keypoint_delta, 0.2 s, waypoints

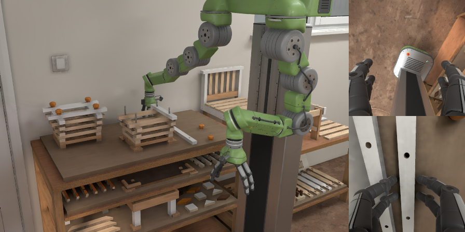R -151 729 2049, -3 100 5, 50 6 -86, 36, tips 18 -26 147, 18 26 146, -18 26 146, -18 -26 146. L 217 660 1153, 0 100 0, -77 0 64, 126, tips 18 74 147, 18 -74 147, -18 -74 147, -18 74 147. Base. Camera 770, 0 33 95, 100 -1 0

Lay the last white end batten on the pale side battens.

R501503499501500497496500505i500500500m500501500r500500500 L500500500 B500500500
